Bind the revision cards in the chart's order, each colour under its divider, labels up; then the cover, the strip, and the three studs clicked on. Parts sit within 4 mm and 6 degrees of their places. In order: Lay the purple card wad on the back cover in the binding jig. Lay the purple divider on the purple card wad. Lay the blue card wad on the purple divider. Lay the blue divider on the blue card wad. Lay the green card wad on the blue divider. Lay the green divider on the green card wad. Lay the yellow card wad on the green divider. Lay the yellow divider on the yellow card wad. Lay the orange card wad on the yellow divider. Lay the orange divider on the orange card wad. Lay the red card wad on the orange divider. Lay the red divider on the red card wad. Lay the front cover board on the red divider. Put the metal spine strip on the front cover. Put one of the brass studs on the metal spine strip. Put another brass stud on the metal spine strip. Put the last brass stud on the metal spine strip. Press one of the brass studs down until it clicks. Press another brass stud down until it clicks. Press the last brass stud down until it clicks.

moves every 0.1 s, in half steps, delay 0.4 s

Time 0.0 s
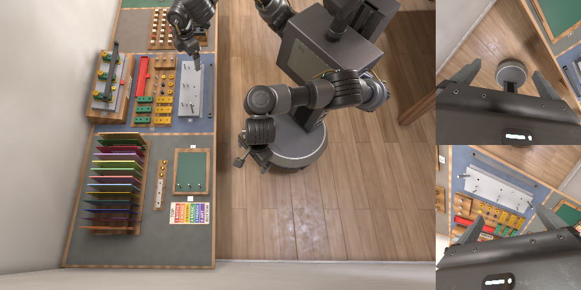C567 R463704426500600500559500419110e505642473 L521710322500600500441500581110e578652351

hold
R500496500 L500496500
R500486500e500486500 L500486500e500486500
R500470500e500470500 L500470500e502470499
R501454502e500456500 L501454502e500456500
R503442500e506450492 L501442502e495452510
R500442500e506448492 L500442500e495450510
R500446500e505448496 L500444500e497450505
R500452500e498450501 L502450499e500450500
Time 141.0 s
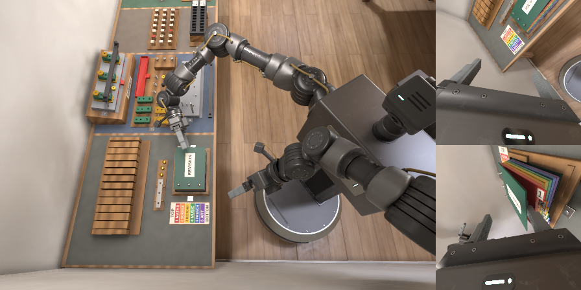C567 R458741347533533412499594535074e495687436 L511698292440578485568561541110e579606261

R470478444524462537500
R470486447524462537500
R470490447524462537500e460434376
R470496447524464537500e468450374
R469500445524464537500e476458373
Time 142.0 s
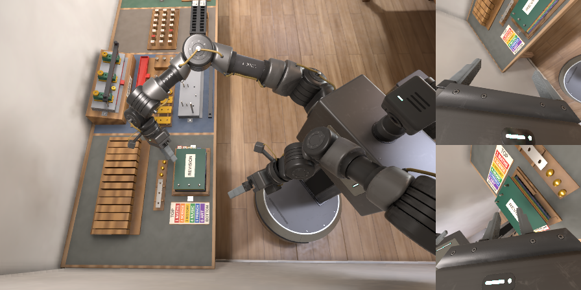C567 R445733328540580455431559542034e477659388 L511698292440578485568561541110e579606261

R463538448523462539500e510522386
R463546448523464539500e515526392
R463552448523464536500e518538398
R465558453520468533500e518544411
R470560459516474528500e515552429
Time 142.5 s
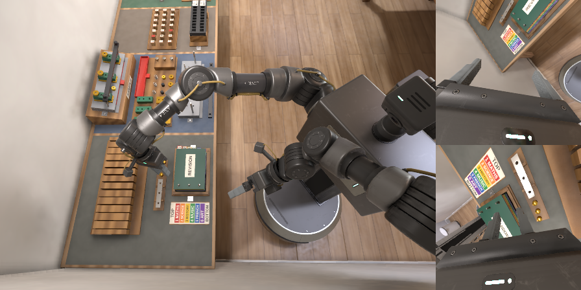C567 R436739315523595481407528524034e477659359 L511698292440578485568561541110e579606261

R481552474511484519500e509546455
R488540486506492510500
R495520497
hold
hold
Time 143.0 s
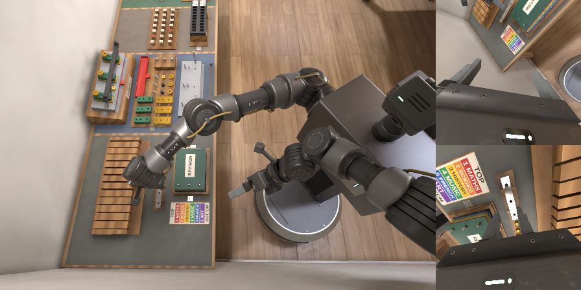C567 R429752305502600499400502503034e481669339 L511698292440578485568561541110e579607261

hold
hold
R500510500
R499522498500498500500
R500540500
R500546500
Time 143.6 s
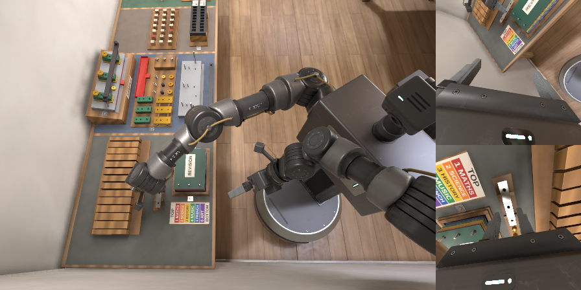C567 R428754304500600500400500502034e481671337 L511698292440578485568561541110e579607261

R500542500
R500528500498500501465
R500512500
R500504500
hold
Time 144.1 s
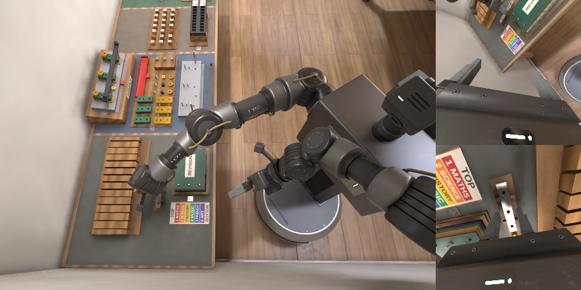C567 R428763304500600500400500501034e481677337 L511698292440578485568561541110e579607261

hold
hold
hold
hold
hold
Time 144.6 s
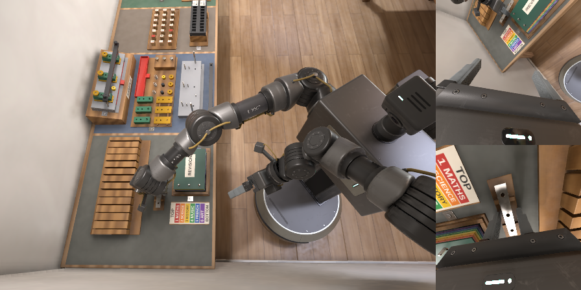C567 R428764304500600500400500501019e481678337 L511698292440578485568561541110e579607261

hold
R502496499
R502484499
R500466500500502500500
R500432500500508500500
R506406500500518500500
R521406503500540500500
R539426506502560499500
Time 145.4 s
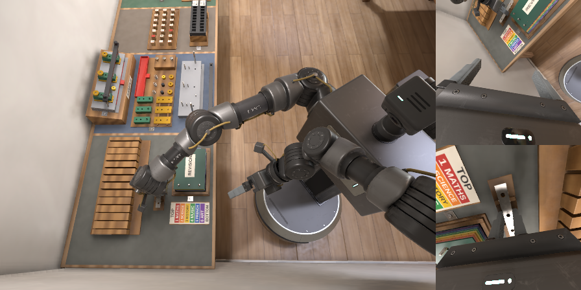C567 R428763304500600500400500501018e481676338 L511698292440578485568561541110e579607261

R553454510500574497500
R557472511500578497500e488460566
R560486512500578500500e491462566
R562490510500578500500e494466558
R564494511500578500500e495478552
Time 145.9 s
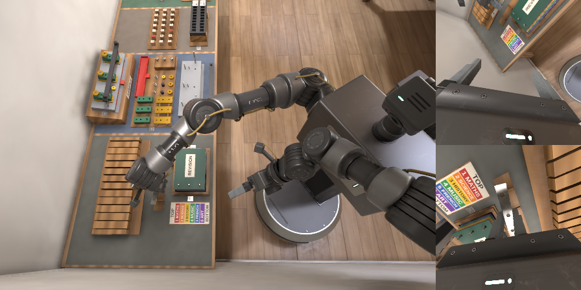C567 R433745305500600500405500530018e480663346 L511698292440578485568561541110e579607261

R563496509499578498500e495484544
R562502510500580497500e497486537
R559508510500578497500e498490531
R553516510502570499500
R545524506500558500500
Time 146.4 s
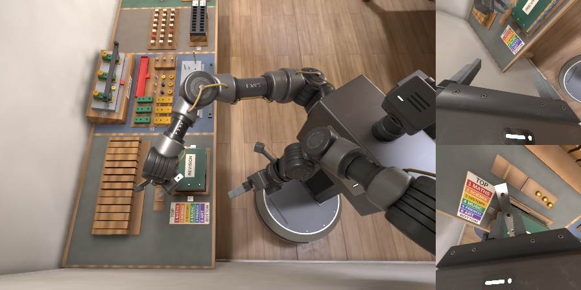C567 R447741307499600500442500581018e478656360 L511698292440578485568561541110e579607261

R531528505500540500500
R517528504499524498500
R506518500
hold
hold
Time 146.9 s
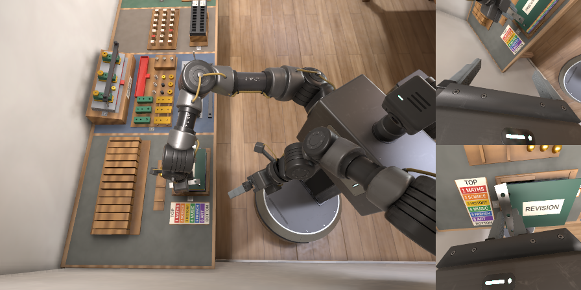C567 R459744309500600500491500600018e477656365 L511698292440578485568561541110e579606261

hold
hold
R500504500
R500510500
R500516500
